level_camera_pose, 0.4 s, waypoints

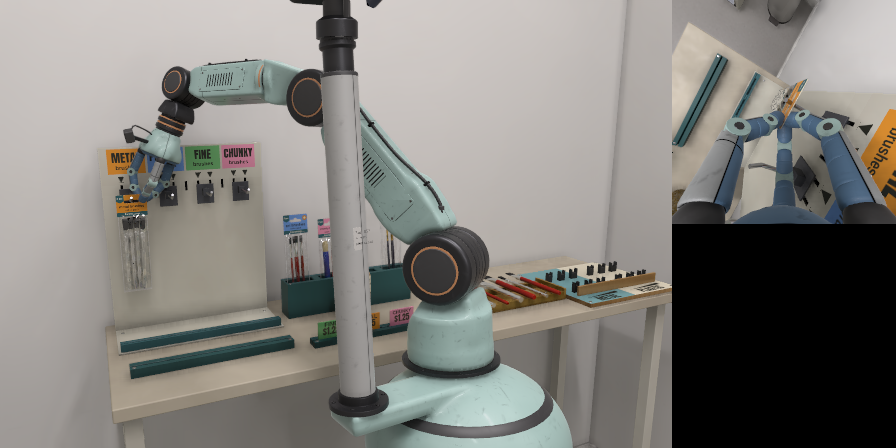R -423 179 1200, -40 91 -11, -43 -8 90, 0, tips 0 -7 146, 6 4 145, -6 4 144. Base. Camera 1410, 0 20 98, 100 1 0
R394545550460591489457492590000t500500500i500500500m500500500 B500500500

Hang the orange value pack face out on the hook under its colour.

R393545553459591492458488590000t500512494i487492491m512492492
